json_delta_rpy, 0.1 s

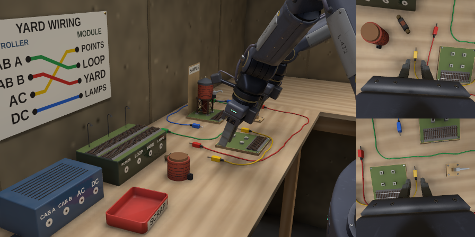R 463 -324 68, 34 0 -94, 0 -100 0, 26. L 461 -75 68, 34 0 -94, 0 -100 0, 28. Base. Camera 135 816 454, 44 -84 -33, -88 -47 0

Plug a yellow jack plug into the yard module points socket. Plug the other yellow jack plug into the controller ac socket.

{"right": {"position": {"x": 0.7, "y": -0.4, "z": -2.5}}, "left": {"position": {"x": 0.8, "y": 0.3, "z": -2.6}}}
